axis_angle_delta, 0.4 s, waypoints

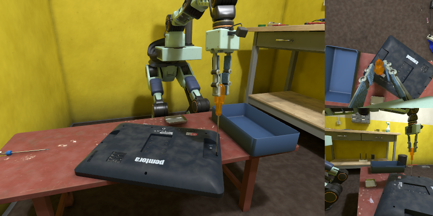R 776 -77 266, 15 -2 -99, 38 -92 8, 32. Camera 1342 -416 443, -91 22 -36, 24 97 -1

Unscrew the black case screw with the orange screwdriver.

position: 0.1 0.1 -0.1; rotation: -0.04 -0.12 0.99 2.9; gripper: 0.0
